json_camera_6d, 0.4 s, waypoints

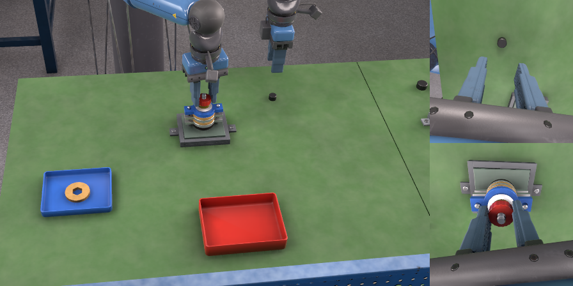R -26 -108 1465, -4 71 70, -94 21 -27, 32. L 152 -204 1555, -4 72 70, 12 70 -71, 40. Base. Camera 1059, 4 -71 -70
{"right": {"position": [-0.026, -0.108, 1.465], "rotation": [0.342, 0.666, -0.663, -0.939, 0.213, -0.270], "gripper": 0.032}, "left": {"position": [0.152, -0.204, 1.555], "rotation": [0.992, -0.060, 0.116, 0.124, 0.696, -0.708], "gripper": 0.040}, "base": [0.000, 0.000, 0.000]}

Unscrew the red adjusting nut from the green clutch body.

{"right": {"position": [-0.026, -0.107, 1.466], "rotation": [0.498, 0.619, -0.607, -0.866, 0.325, -0.380], "gripper": 0.042}, "left": {"position": [0.151, -0.204, 1.555], "rotation": [0.991, -0.063, 0.120, 0.130, 0.695, -0.707], "gripper": 0.040}, "base": [0.000, 0.000, 0.000]}
